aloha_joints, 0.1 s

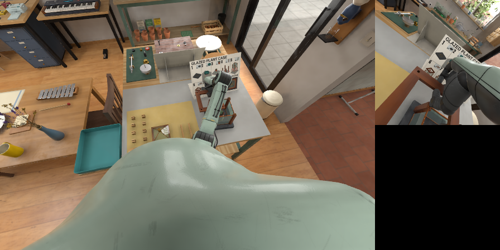R joints 33 30 79 18 -77 -29, 681 -300 204, 0 0 -100, 100 -5 0, 10, tips 23 35 129, 24 75 130, 8 54 76, -13 51 68. Torso joints 773. Camera 92 -15 934, 45 -11 -89, -23 -97 0
[0.579, 0.526, 1.385, 0.316, -1.347, -0.514, 0.09, 0.023, 0.035, 0.129, 0.024, 0.075, 0.130, 0.008, 0.054, 0.076, -0.013, 0.051, 0.068, 0.773]

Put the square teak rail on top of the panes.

[0.659, 0.550, 1.346, 0.347, -1.361, -0.574, 0.00, 0.023, 0.045, 0.125, 0.025, 0.064, 0.126, 0.008, 0.054, 0.076, -0.013, 0.051, 0.068, 0.773]
